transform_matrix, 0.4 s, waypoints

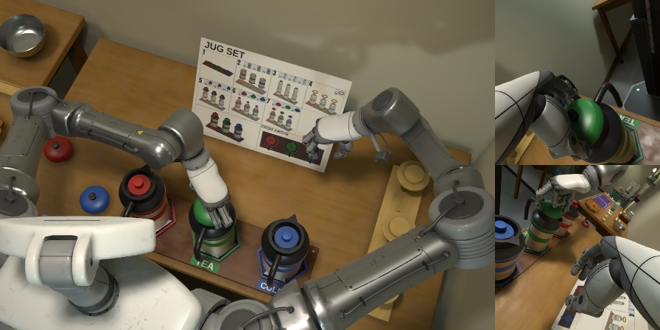R 594 -202 307, 0 0 -100, -25 97 0, 35, tips 14 25 134, 26 76 135, 7 76 135, -11 44 71. L 376 -1 246, 1 -2 -100, 51 86 -1, 74, tips 11 -6 134, 26 -96 136, 7 -96 135, -11 -47 60. Base. Camera -18 -285 1528, 38 18 -91, 42 -91 0
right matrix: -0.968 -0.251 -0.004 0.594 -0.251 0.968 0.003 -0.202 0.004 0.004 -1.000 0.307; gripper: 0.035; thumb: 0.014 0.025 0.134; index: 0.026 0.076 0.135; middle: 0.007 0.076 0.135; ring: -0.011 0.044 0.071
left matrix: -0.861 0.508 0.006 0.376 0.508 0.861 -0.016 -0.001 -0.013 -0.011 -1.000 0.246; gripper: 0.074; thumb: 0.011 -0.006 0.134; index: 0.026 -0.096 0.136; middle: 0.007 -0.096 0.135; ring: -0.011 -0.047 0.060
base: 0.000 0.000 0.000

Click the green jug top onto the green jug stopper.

right matrix: -0.968 -0.251 -0.005 0.595 -0.251 0.968 0.003 -0.203 0.004 0.004 -1.000 0.306; thumb: 0.015 0.025 0.134; index: 0.026 0.075 0.135
left matrix: -0.862 0.506 0.001 0.376 0.506 0.862 -0.006 0.000 -0.004 -0.005 -1.000 0.248; gripper: 0.076; thumb: 0.011 -0.005 0.134; middle: 0.007 -0.097 0.135; ring: -0.012 -0.047 0.060
